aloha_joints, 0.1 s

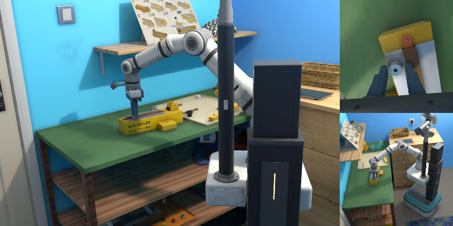R joints -65 41 74 0 66 126, 336 580 93, 0 0 -100, 88 48 0, 29. Torso joints 388. Base. Camera -1305 112 624, 94 17 -30, 17 -98 -5
[-1.126, 0.713, 1.286, -0.002, 1.146, 2.201, 0.26, 0.388, 0.000, 0.000, 0.000]

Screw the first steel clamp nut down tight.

[-1.126, 0.716, 1.281, -0.003, 1.150, 1.678, 0.26, 0.388, 0.000, 0.000, 0.000]
